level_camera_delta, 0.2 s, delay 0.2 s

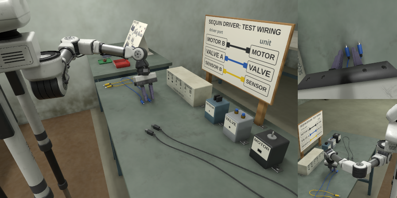R -28 464 871, 15 94 -32, -91 0 -41, 27. Base. Camera 484, -3 48 88, 100 6 0

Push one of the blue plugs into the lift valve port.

R500506500500500500500 B500500500
